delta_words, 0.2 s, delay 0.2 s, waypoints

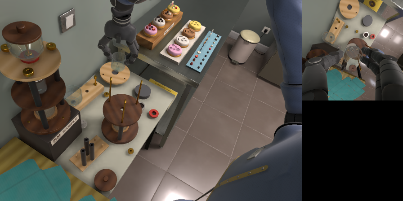R -16 620 702, 1 99 12, 100 -1 -7, 48, tips 0 -37 176, 15 34 178, -15 34 178. Camera 1816, 14 77 62, 98 -18 0

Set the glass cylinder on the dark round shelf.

R right 43 down 110 near 48 tipnear 1 cw 2 close 15t500512497i500491498m500491498
